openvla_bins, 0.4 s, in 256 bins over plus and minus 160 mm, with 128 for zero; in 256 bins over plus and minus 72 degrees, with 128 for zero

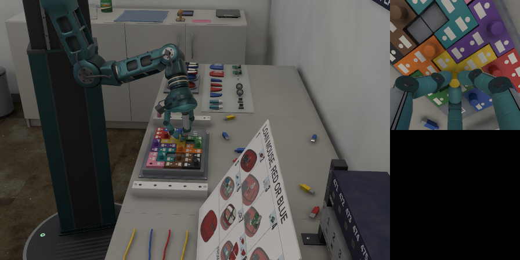R -42 15 1314, 1 89 46, -35 -43 83, 9, tips 0 -14 152, 11 6 152, -11 6 152. Base. Camera 687, 0 -88 -47

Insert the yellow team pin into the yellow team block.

128 132 130 128 128 128 0 128 128 128 128 128 128 127 127 129 128 128 128
